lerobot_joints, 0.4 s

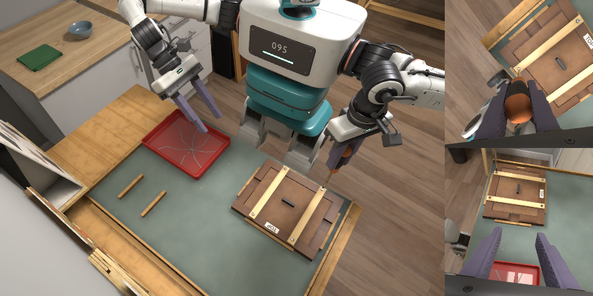R joints 107 49 -90 108 -53 63 -33, 420 -43 227, 0 67 -74, 100 0 0, 54. L joints 131 70 -104 128 116 -101 -62, 314 283 189, 0 0 -100, 85 -52 0, 29. Torso joints 378. Base. Camera 800 295 798, -46 -37 -81, -59 80 -2
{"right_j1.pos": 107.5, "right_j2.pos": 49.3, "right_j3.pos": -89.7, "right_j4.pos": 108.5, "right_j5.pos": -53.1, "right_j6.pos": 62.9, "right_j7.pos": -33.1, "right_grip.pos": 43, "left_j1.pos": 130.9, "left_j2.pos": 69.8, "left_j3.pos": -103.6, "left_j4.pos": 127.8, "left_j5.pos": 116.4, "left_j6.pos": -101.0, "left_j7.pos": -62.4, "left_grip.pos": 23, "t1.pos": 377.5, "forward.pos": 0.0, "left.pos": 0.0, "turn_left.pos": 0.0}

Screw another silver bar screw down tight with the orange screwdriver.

{"right_j1.pos": 107.5, "right_j2.pos": 49.3, "right_j3.pos": -89.6, "right_j4.pos": 108.5, "right_j5.pos": -53.1, "right_j6.pos": 62.9, "right_j7.pos": -33.0, "right_grip.pos": 43, "left_j1.pos": 136.2, "left_j2.pos": 68.9, "left_j3.pos": -109.6, "left_j4.pos": 127.5, "left_j5.pos": 117.3, "left_j6.pos": -99.4, "left_j7.pos": -13.4, "left_grip.pos": 0, "t1.pos": 377.4, "forward.pos": 0.0, "left.pos": 0.0, "turn_left.pos": 0.0}
